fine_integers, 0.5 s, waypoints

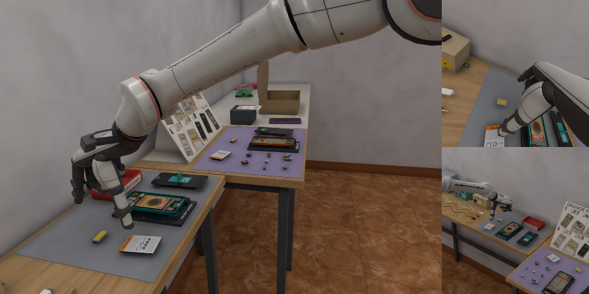R 773 192 72, 7 8 -99, 98 16 8, 100, tips 21 -16 175, 22 149 176, 9 62 106, -14 57 93, -30 55 84. Camera 199 419 409, 63 -69 -35, -75 -66 -5
77270,19189,7159,20282,23936,1594,9980,2134,-1574,17504,2164,14894,17604,914,6177,10562,-1389,5731,9349,-2992,5536,8434

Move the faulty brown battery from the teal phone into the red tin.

77227,17460,7999,22034,22427,2314,6540,2159,968,17688,2173,12464,17811,911,6179,10576,-1396,5748,9310,-2947,5540,8456
